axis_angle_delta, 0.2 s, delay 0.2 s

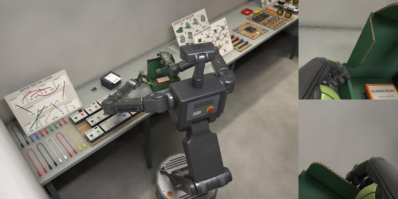R 568 12 1070, 79 1 -62, 62 1 79, 30, tips 15 25 124, 22 70 126, 5 69 125, -12 71 122, -27 69 109. L 513 119 926, 3 -82 -57, -100 -7 5, 67, tips 17 -6 125, 21 -87 125, 4 -87 125, -12 -88 122, -27 -88 109. Base. Camera -948 605 2212, 68 -22 -69, -34 -94 -3

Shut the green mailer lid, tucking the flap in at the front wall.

right position: 1.2 1.2 -0.9; rotation: -0.03 1.00 0.00 11.1; gripper: 4.6; thumb: 0.0 -0.9 0.0; index: 0.0 0.8 0.0; middle: -0.1 0.8 0.1; ring: 0.0 0.8 0.0; little: -0.1 1.1 0.0
left position: -0.2 0.0 -1.7; rotation: 0.82 0.48 -0.31 1.7; gripper: 5.2; thumb: -1.9 -0.6 -0.3; index: -0.4 -0.4 0.0; middle: 0.1 0.1 0.0; ring: 0.0 0.0 0.0; little: 0.0 -0.2 -0.1
base: 0.0 0.0 0.0
